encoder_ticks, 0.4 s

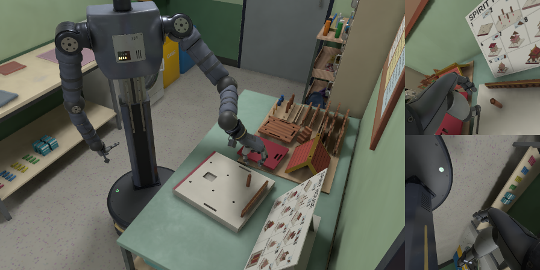R joints -6 13 -98 25 -84 32 -103, -157 -173 558, -63 68 -38, -27 -65 -71, 96, tips 15 -12 123, 21 106 124, 4 106 125, -13 107 122, -28 104 102. L joints 31 34 -31 86 3 -97 85, 575 397 957, 1 6 -100, -37 -93 -6, 32, tips 15 -24 124, 24 -70 125, 6 -70 125, -10 -41 61, -22 -39 56. Torso joints 843. Base. Camera 1388 -75 1821, -75 23 -62, 29 96 1
1976,2200,928,2330,1097,2409,880,96,15,-12,123,21,106,124,4,106,125,-13,107,122,-28,104,102,2403,2439,1694,3027,2077,940,3014,32,15,-24,124,24,-70,125,6,-70,125,-10,-41,61,-22,-39,56,843,0,0,2048

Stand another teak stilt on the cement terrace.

1976,2200,929,2330,1097,2409,879,96,15,-12,123,21,106,124,4,106,125,-13,107,122,-28,104,102,2252,2559,1798,3150,2126,930,3052,32,15,-23,124,24,-71,125,6,-71,125,-10,-40,66,-21,-39,58,843,0,0,2048
